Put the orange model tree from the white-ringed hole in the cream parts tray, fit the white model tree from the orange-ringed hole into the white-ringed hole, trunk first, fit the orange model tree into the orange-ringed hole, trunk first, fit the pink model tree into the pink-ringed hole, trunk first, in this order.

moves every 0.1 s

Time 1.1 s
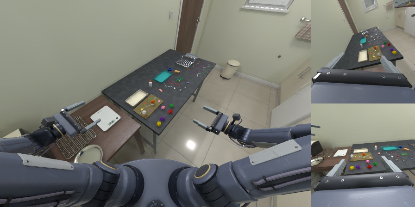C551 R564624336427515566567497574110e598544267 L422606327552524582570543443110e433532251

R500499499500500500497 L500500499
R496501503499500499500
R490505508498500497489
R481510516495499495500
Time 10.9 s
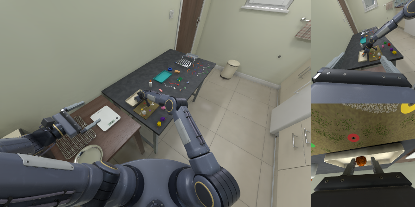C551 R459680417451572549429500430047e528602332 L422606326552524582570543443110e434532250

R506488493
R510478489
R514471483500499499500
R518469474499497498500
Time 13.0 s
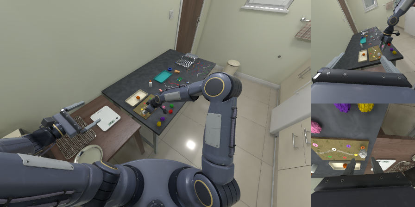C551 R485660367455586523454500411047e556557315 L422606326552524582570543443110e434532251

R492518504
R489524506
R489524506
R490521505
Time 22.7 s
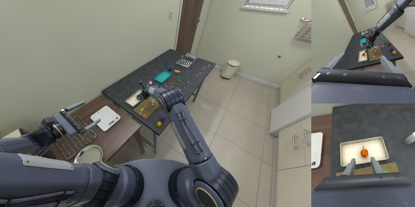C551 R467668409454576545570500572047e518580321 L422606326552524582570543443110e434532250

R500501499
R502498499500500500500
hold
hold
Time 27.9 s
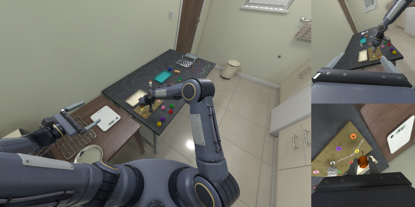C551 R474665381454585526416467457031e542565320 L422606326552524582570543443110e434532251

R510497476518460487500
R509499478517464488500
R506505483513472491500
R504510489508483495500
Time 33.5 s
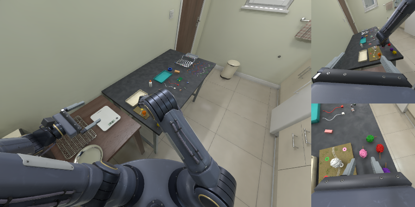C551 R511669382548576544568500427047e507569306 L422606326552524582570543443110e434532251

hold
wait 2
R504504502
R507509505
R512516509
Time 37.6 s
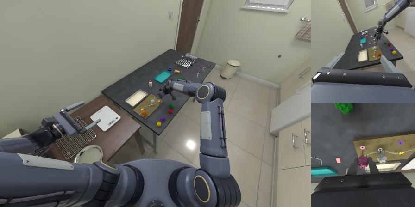C551 R509668410462587532436500423031e561579329 L422606326552524582570543443110e434532250

R500505499
hold
hold
R501500499
hold
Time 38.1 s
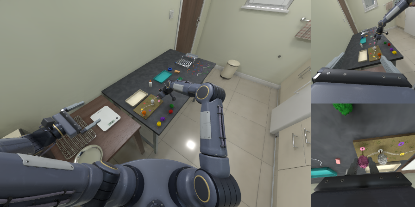C551 R509670410461587532436500423031e561580329 L422606326552524582570543443110e434532250

hold
R501500499501500500500
R500501499503500500500
R501503499503500501500
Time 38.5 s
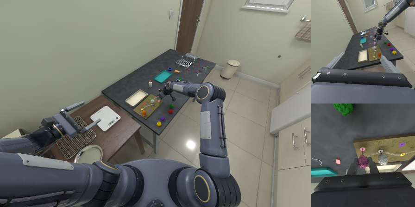C551 R509670410462586533436501423031e561580329 L422606326552524582570543443110e434532250

R501504499
R501505499
R500505500
R500505500
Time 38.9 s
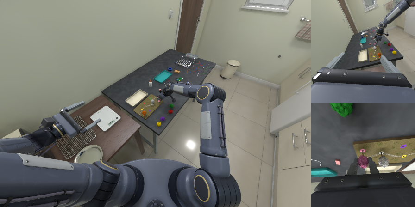C551 R509672410461585534436502423031e562581330 L422606326552524582570543443110e434532250

R501504499
R501503499
hold
hold
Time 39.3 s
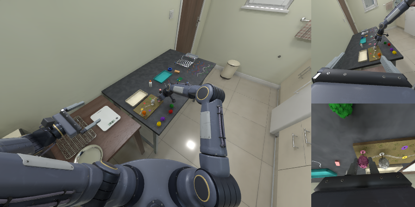C551 R509674410461585534436502423031e562582330 L422606326552524582570543443110e434532251

R500501499500500499516
hold
hold
hold
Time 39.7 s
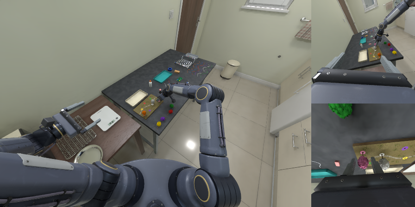C551 R509675410461586534436502423047e561582330 L422606326552524582570543443110e434532250

R501498499
hold
R502496498500500500486
R503492496
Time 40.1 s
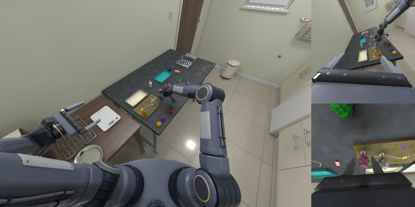C551 R509673410461586534436502423047e561582330 L422606326552524582570543443110e434532250

R506483494500500501497
R509473492
R512463490500500500514
R513455487
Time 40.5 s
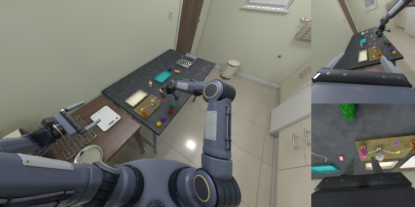C551 R513663407461585534436502423047e565573325 L422606326552524582570543443110e434532250

R514451486
R514453486500500500500
R512460488
R509473492
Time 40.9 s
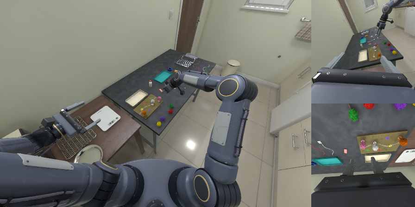C551 R519643401461585535436502423047e570560316 L422606326552524582570543443110e434532251

R505485496
hold
hold
R500499499
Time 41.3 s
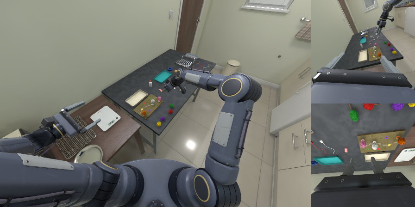C551 R520640401461585534436502423047e571559314 L422606326552524582570543443110e434532251

hold
hold
hold
hold
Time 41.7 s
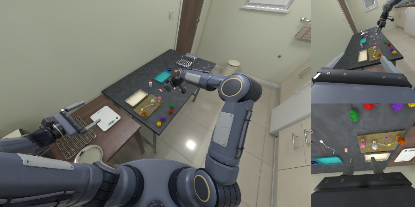C551 R520640400461585534436502423047e571559314 L422606326552524582570543443110e434532251

hold
hold
hold
hold
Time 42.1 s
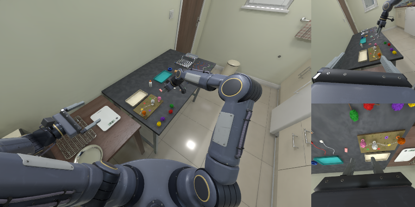C551 R520640400461585534436502423047e571559314 L422606326552524582570543443110e434532251

done
